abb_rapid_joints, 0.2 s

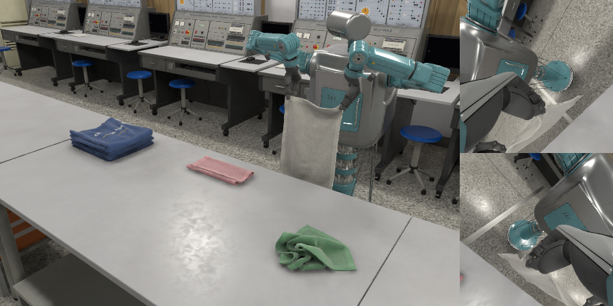R joints 124 25 -96 89 132 -99 -116, 440 -104 1124, 33 9 -94, -94 1 -33, 0, tips 17 36 125, 21 51 126, 5 49 127. L joints 112 35 -80 93 127 -102 -122, 441 126 1124, 31 -32 -90, 94 -2 33, 0, tips 15 -39 125, 21 -49 125, 4 -48 126. Torso joints 285. Base. Camera 1842 641 1598, -72 -55 -42, -60 80 0
T_ROB_R: MoveAbsJ [124.4,25.3,-96.4,89.3,131.7,-98.8,-115.6], vmax, fine, tool0;
T_ROB_R: g_MoveTo 0.0;
T_ROB_R: Set_thumb [17.2,35.7,125.1];
T_ROB_R: Set_index [21.3,51.5,126.0];
T_ROB_R: Set_middle [4.5,49.1,126.8];
T_ROB_L: MoveAbsJ [112.2,35.1,-80.2,93.4,127.1,-102.0,-122.3], vmax, fine, tool0;
T_ROB_L: g_MoveTo 0.0;
T_ROB_L: Set_thumb [15.0,-38.7,124.6];
T_ROB_L: Set_index [21.5,-48.7,125.1];
T_ROB_L: Set_middle [3.7,-48.4,125.9];
Set_torso [284.9];
Set_base [0.0,0.0,0.0];

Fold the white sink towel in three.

T_ROB_R: MoveAbsJ [123.4,25.5,-98.3,90.9,129.9,-95.8,-116.1], vmax, fine, tool0;
T_ROB_R: Set_thumb [19.9,73.1,106.5];
T_ROB_R: Set_index [18.2,25.4,112.6];
T_ROB_R: Set_middle [5.0,35.1,117.9];
T_ROB_L: MoveAbsJ [111.1,36.0,-82.3,94.7,125.4,-99.5,-123.9], vmax, fine, tool0;
T_ROB_L: Set_thumb [19.8,-74.4,106.3];
T_ROB_L: Set_index [18.0,-24.7,112.5];
T_ROB_L: Set_middle [4.9,-35.0,118.1];
Set_torso [286.3];
